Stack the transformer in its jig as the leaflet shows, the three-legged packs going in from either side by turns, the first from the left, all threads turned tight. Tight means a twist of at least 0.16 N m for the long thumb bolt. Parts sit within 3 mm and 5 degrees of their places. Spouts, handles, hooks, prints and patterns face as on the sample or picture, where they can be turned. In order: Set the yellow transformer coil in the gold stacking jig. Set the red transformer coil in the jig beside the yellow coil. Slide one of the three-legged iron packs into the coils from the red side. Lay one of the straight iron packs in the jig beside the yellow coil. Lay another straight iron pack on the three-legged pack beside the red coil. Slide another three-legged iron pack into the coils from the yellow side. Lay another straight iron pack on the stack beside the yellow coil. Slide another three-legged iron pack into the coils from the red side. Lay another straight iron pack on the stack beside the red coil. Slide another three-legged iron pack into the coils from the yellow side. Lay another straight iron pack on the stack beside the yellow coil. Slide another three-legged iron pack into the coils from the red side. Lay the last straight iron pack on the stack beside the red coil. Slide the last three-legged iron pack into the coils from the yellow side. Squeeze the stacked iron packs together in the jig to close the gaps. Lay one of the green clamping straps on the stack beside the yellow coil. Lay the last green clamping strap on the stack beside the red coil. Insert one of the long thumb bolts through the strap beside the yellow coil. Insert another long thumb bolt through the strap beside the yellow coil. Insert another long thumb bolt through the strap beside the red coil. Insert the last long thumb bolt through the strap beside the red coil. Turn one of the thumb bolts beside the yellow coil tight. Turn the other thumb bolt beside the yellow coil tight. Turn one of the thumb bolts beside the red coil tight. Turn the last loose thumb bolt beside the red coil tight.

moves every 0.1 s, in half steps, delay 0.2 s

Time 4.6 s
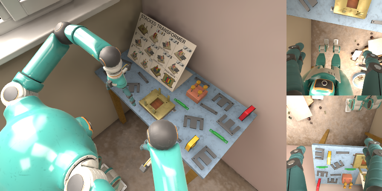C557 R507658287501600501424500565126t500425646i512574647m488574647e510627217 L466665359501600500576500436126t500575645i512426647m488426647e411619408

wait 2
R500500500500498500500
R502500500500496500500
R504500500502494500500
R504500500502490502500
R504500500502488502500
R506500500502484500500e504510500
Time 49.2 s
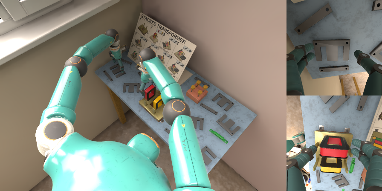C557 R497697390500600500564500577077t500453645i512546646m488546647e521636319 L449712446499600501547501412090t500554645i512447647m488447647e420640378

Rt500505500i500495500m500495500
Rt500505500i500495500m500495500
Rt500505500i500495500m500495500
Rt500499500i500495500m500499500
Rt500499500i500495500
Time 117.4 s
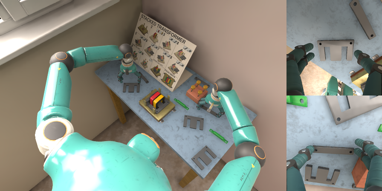C557 R578719364500600501416499554090t500446645i512553647m488553647e583660289 L469712415498600500599501488090t500554646i512447647m488447647e409632377

R500502500500500500500t500514500
Rt500510500i500488500m500488500
Rt500495500i500488500m500501500
Ri500488500
Rt500495500i500488500m500501500
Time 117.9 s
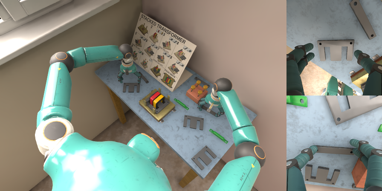C557 R578719364500600501416499554074t500453646i512539647m488550647e583660289 L469712415498600500599502488090t500554646i512447647m488447647e409632377

Ri500488500
Rt500502500i500499500m500499500
Rt500516499i500493498m500488500
Rt500530495i500485494m500477498
Rt500538491i500476491m500470496
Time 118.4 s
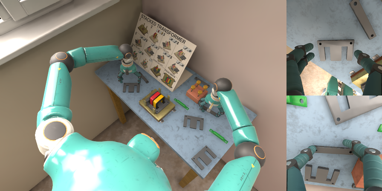C557 R578719364500600501416499554068t500452645i512527647m488549646e583660289 L469712415498600500599502488090t500554646i512447647m488447647e409632377

Ri500482493m500468496
Rt500533492i500491497
Ri500498500
Ri500501501
hold
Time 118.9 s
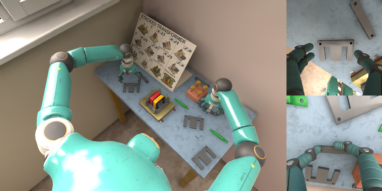C557 R578719364500600501416500554053t500462645i512506639m488557646e583661289 L469712415498600500599502488090t500554646i512447647m488447647e409632377

hold
R500500500
R500496500
R500486500
R500472502
R500454502500498500500
R496444500500496500500
R486450499500490500500
R472464500500480500500
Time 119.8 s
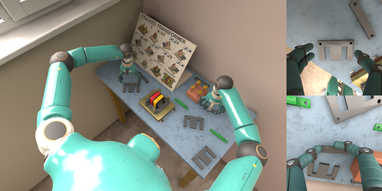C557 R578712364500600501415499553053t500463645i512506640m488558646e584656289 L469712415499600500599501488090t500554646i512447647m488447647e409632377

R452480501498466500500
R434490502498452502500
R418494503500440502500
R408496503500434500500
R404498503500432500500
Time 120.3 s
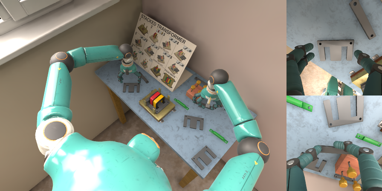C557 R566705365499600500403499525053t500463645i512506640m488558646e582654292 L469712415498600500599502488090t500554646i512447647m488447647e409632377

R404498505500430502500
R404498505500430502500
R406500503500432500500
R410500503500434500500
R416502503500440500500e456502530
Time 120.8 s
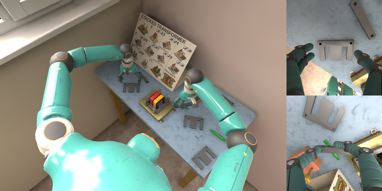C557 R540704366499600499408499460053t500463645i512506640m488558646e573654301 L469712415498600500599502488090t500554646i512447647m488447647e409632377

R434504502500452500500e463504522
R456508501500466500500
R478504501500482502500
hold
hold
